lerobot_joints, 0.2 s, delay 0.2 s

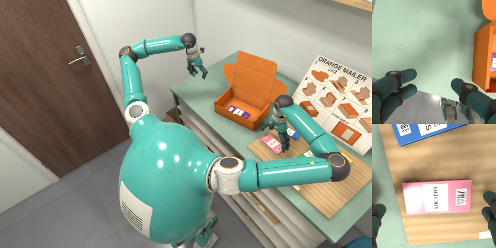R joints 95 78 -62 116 -84 90 -11, 452 -237 53, 0 1 -100, -32 -95 -1, 126, tips 0 -74 145, 12 73 147, -12 73 147. L joints 128 83 -84 107 -77 87 -39, 513 255 186, 21 -1 -98, -2 -100 0, 45, tips 0 31 146, 12 -31 146, -12 -31 147. Torso joints 412. Base. Camera -252 -439 979, 43 50 -75, 65 -75 -12
{"right_j1.pos": 94.6, "right_j2.pos": 77.9, "right_j3.pos": -62.5, "right_j4.pos": 116.4, "right_j5.pos": -84.0, "right_j6.pos": 90.5, "right_j7.pos": -10.5, "right_grip.pos": 100, "right_thumb_x.pos": 0.0, "right_thumb_y.pos": -74.1, "right_thumb_z.pos": 145.4, "right_index_x.pos": 11.5, "right_index_y.pos": 72.8, "right_index_z.pos": 146.6, "right_middle_x.pos": -11.5, "right_middle_y.pos": 72.9, "right_middle_z.pos": 146.5, "left_j1.pos": 127.9, "left_j2.pos": 82.9, "left_j3.pos": -84.5, "left_j4.pos": 107.1, "left_j5.pos": -76.6, "left_j6.pos": 86.8, "left_j7.pos": -39.0, "left_grip.pos": 36, "left_thumb_x.pos": 0.0, "left_thumb_y.pos": 31.4, "left_thumb_z.pos": 145.5, "left_index_x.pos": 11.5, "left_index_y.pos": -30.9, "left_index_z.pos": 146.4, "left_middle_x.pos": -11.5, "left_middle_y.pos": -30.7, "left_middle_z.pos": 146.7, "t1.pos": 411.8, "forward.pos": 0.0, "left.pos": 0.0, "turn_left.pos": 0.0}

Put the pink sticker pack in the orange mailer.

{"right_j1.pos": 91.5, "right_j2.pos": 77.6, "right_j3.pos": -64.2, "right_j4.pos": 117.1, "right_j5.pos": -87.7, "right_j6.pos": 86.7, "right_j7.pos": -10.0, "right_grip.pos": 100, "right_thumb_x.pos": 0.0, "right_thumb_y.pos": -74.9, "right_thumb_z.pos": 146.1, "right_index_x.pos": 11.5, "right_index_y.pos": 73.1, "right_index_z.pos": 146.8, "right_middle_x.pos": -11.5, "right_middle_y.pos": 73.2, "right_middle_z.pos": 146.8, "left_j1.pos": 128.0, "left_j2.pos": 83.0, "left_j3.pos": -84.5, "left_j4.pos": 107.1, "left_j5.pos": -76.6, "left_j6.pos": 86.9, "left_j7.pos": -39.0, "left_grip.pos": 36, "left_thumb_x.pos": 0.0, "left_thumb_y.pos": 31.2, "left_thumb_z.pos": 144.9, "left_index_x.pos": 11.5, "left_index_y.pos": -30.9, "left_index_z.pos": 146.4, "left_middle_x.pos": -11.5, "left_middle_y.pos": -30.4, "left_middle_z.pos": 146.7, "t1.pos": 411.4, "forward.pos": 0.0, "left.pos": 0.1, "turn_left.pos": 0.0}
